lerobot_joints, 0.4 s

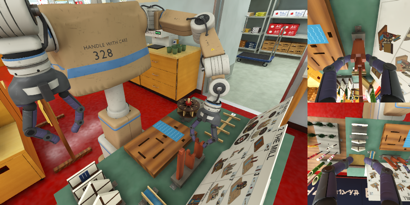R joints 140 45 -123 124 -75 30 73, 320 -312 362, 0 0 -100, 0 100 0, 26, tips 0 -22 146, 0 21 146. L joints 88 5 -125 60 -41 23 -25, 470 82 118, -1 -30 -95, 100 -3 0, 30, tips 0 23 146, 0 -24 146. Torso joints 618. Base. Camera 646 -341 597, -60 58 -55, 72 70 -4
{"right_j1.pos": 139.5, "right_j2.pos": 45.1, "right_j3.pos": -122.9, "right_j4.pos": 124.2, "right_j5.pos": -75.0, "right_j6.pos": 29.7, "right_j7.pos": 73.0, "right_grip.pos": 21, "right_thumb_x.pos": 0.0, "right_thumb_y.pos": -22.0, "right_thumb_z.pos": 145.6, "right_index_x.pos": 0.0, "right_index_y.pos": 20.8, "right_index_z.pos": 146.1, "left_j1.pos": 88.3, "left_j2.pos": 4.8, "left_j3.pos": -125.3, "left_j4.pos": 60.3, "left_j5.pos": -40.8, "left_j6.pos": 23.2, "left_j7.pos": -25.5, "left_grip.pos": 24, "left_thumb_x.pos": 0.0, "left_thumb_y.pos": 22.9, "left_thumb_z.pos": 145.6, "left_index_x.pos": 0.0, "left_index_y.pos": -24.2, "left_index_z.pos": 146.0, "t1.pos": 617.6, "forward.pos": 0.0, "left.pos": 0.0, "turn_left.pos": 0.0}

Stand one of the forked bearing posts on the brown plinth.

{"right_j1.pos": 139.6, "right_j2.pos": 45.0, "right_j3.pos": -122.9, "right_j4.pos": 124.3, "right_j5.pos": -75.0, "right_j6.pos": 29.8, "right_j7.pos": 73.2, "right_grip.pos": 21, "right_thumb_x.pos": 0.0, "right_thumb_y.pos": -21.8, "right_thumb_z.pos": 145.6, "right_index_x.pos": 0.0, "right_index_y.pos": 20.9, "right_index_z.pos": 146.1, "left_j1.pos": 95.4, "left_j2.pos": 15.9, "left_j3.pos": -120.5, "left_j4.pos": 82.9, "left_j5.pos": -44.7, "left_j6.pos": 14.7, "left_j7.pos": -19.8, "left_grip.pos": 12, "left_thumb_x.pos": 0.0, "left_thumb_y.pos": 10.7, "left_thumb_z.pos": 141.8, "left_index_x.pos": 0.0, "left_index_y.pos": -5.2, "left_index_z.pos": 139.6, "t1.pos": 617.6, "forward.pos": 0.0, "left.pos": 0.0, "turn_left.pos": 0.0}
